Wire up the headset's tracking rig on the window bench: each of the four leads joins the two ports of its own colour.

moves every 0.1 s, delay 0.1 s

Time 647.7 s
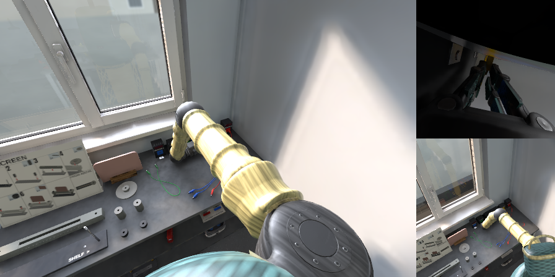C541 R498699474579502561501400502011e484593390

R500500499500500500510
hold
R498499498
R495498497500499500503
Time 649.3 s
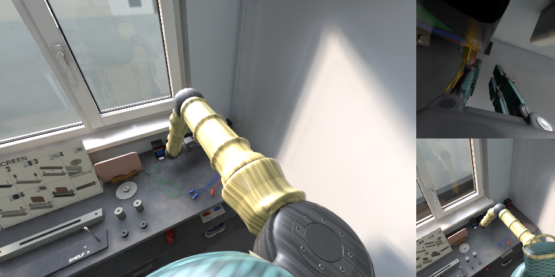C541 R493688470579503562502400502027e484579391

R498498483487497506500
R498499479484497507504e519466506
R498500477483496507500e524465506
R499500477482494507505e526467506
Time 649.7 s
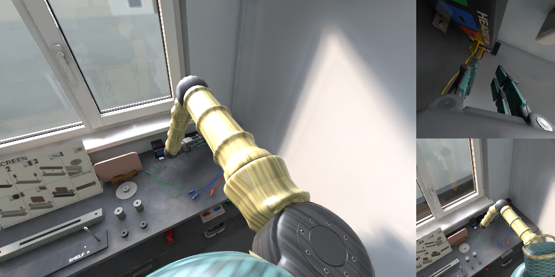C541 R492687463574523563510403523038e491564393

R497499476482493508500
R497500475483493508505
R498500475483492507500
R498500474483490507503e533474503
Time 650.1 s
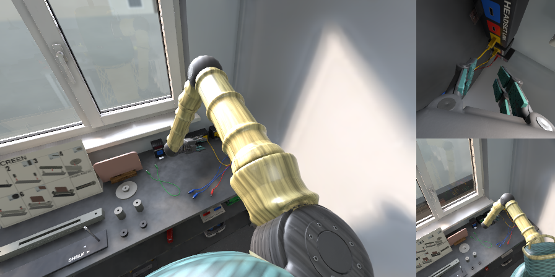C541 R491687453565544562516413546049e499553394

R497500473484489508500e536477503
R498499473485489508500
R497499472485488507500
R497500471485486506500
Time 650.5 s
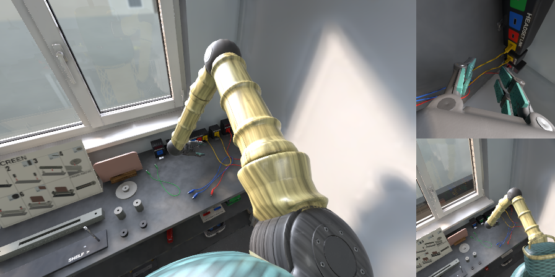C541 R490687441549565558515428568052e514542395

R497500469485485505500e534484499
R497499467484485505500
R497499466483485503500
R497499466482485502500
